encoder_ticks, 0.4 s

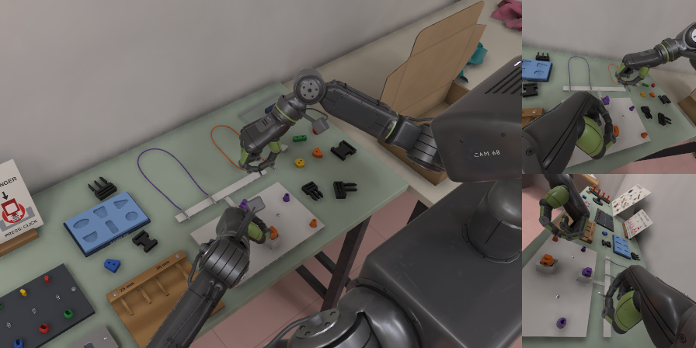R joints 50 26 -43 86 77 -78 -31, 509 -66 69, -8 8 -99, 31 95 6, 0, tips 17 39 106, 19 52 108, 6 44 67, -10 42 59, -21 41 54. L joints 36 52 -62 132 34 -46 100, 375 28 87, -10 -79 -61, -99 0 16, 0, tips 17 -39 106, 19 -51 107, 6 -44 68, -10 -41 61, -21 -40 55. Torso joints 391. Base. Camera -49 461 901, 48 -47 -74, -63 -77 8
2617,2345,1558,3023,2920,1166,1693,0,17,39,106,19,52,108,6,44,67,-10,42,59,-21,41,54,2459,2640,1345,3550,2437,1524,3182,0,17,-39,106,19,-51,107,6,-44,68,-10,-41,61,-21,-40,55,391,0,0,2048

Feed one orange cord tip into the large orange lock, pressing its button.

2514,2418,1575,3257,2772,1230,1988,0,20,55,96,23,36,96,6,44,65,-11,43,58,-21,41,53,2455,2641,1344,3547,2435,1529,3180,0,18,-41,105,20,-50,107,6,-44,68,-10,-41,61,-21,-40,55,392,0,0,2048
